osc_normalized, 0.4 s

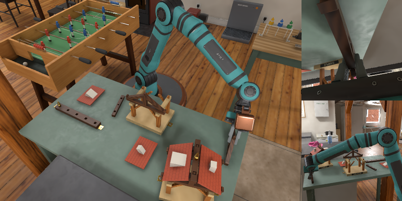R 269 788 54, 68 28 -67, -38 92 0, 16. Camera 879 903 825, -49 -50 -71, -72 70 0

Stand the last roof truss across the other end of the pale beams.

[0.012, -0.043, 0.197, -0.004, 0.003, 0.069, 1.00]
